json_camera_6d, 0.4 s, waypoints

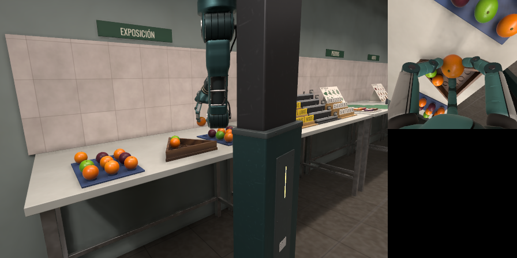R 43 -57 1192, -11 95 30, 54 31 -79, 45, tips 0 -30 152, 27 16 152, -27 16 152. Base. Camera 323, -4 -98 -19
{"arm": {"position": [0.043, -0.057, 1.192], "rotation": [0.837, -0.073, 0.541, 0.536, 0.307, -0.787], "gripper": 0.045, "thumb": [0.000, -0.030, 0.152], "index": [0.027, 0.016, 0.152], "middle": [-0.027, 0.016, 0.152]}, "base": [0.000, 0.000, 0.000]}

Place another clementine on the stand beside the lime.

{"arm": {"position": [-0.031, -0.009, 1.149], "rotation": [0.791, -0.080, 0.606, 0.595, 0.334, -0.732], "gripper": 0.031, "thumb": [0.000, -0.022, 0.149], "index": [0.018, 0.010, 0.148], "middle": [-0.018, 0.010, 0.148]}, "base": [0.000, 0.000, 0.000]}
